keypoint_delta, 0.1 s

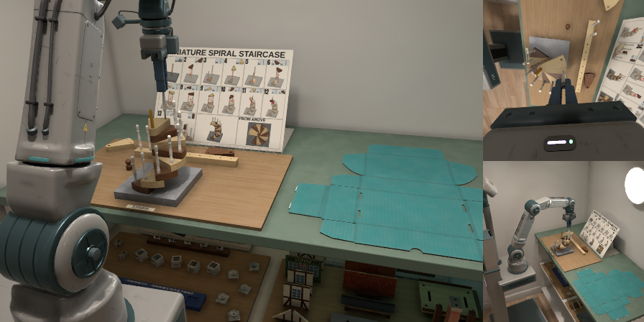R -197 265 956, -2 100 -1, 11 1 99, 6. Camera 511, -1 44 90, 100 3 0

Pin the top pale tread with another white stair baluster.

R500505500500499505499499496
